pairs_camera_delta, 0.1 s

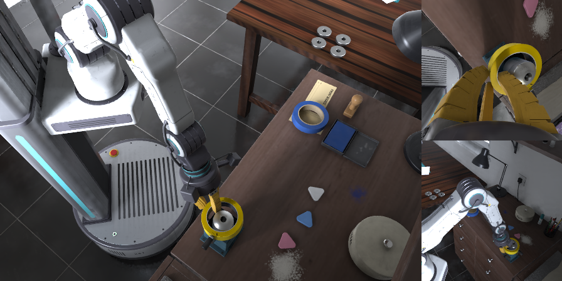R 2 161 845, 22 69 69, 56 49 -66, 18. Camera 892, -1 -52 -85

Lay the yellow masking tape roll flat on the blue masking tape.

position x=+1 y=-9 z=-12 rotation rx=-0.2 ry=-0.1 rz=-0.3 grip=-16
